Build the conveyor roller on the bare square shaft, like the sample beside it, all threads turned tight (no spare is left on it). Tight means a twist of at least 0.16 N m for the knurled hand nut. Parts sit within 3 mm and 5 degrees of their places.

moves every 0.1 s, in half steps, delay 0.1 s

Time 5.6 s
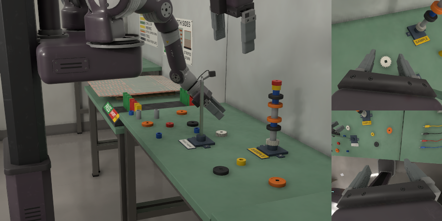C516 R534531493513595530551520417094e480425482 L550618640572568486482499402061e487515627

L501496498
hold
hold
hold
L499498497
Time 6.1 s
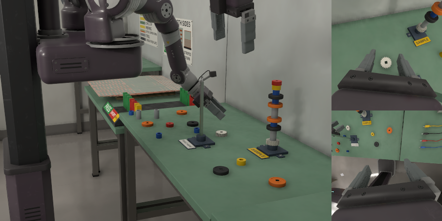C516 R534531493513595530551520417094e481425482 L550618640572568486482500402061e487515627

L498496495
hold
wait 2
L499510497
L499526493
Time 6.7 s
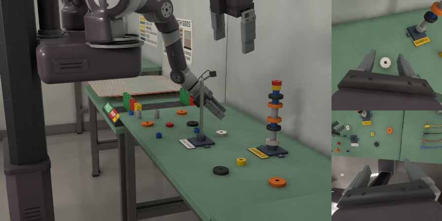C516 R534531493513595530551520417094e481425482 L550618639572568486482500402061e487516627

L500542491
L499550493501498498500
L498550495
L497544497
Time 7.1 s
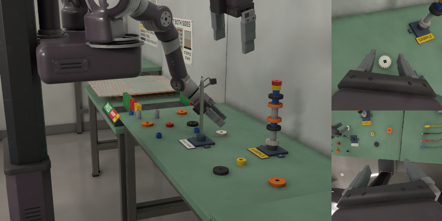C516 R534531493513595530551520417094e481425482 L550626638572568486482500402061e486524625

L498532499
L498520499
L498508499
hold
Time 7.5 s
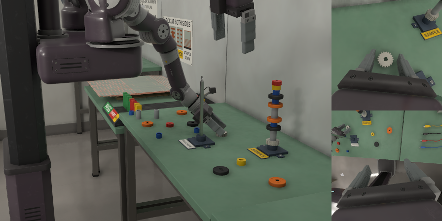C516 R534531493513595530551520417094e481425482 L550634637572568487482500402061e484534622

L498498499500500500500
L498498499500500500460
L500498500500500500460
L500498500500500500460
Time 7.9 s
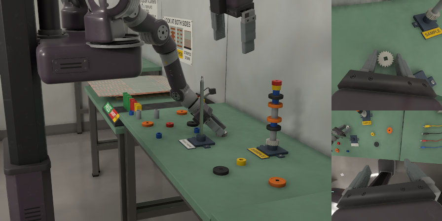C516 R534531493513595530551520417094e481425482 L550634637572568487482500402042e484534622

L498498499500500500490
L498498499500500500490
L498498499500500500490
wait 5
L499480497
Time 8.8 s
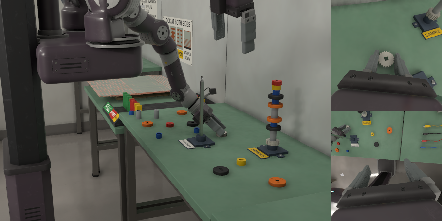C516 R534531493513595530551520417094e481425482 L550634638572568487482500402042e484534622

L496460498
L487436501
L471420503500500500500
L450418505
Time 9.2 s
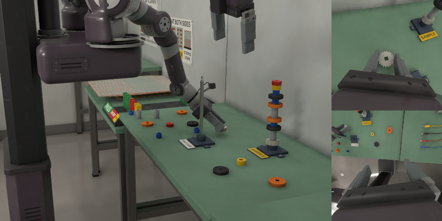C516 R534531493512595530551520417094e481425482 L548625638572568488483500401042e486518627

L436420503500498500500
L430420496498496499500
Re502502501 L431422488498496499500e476410525
L437420479500496500500
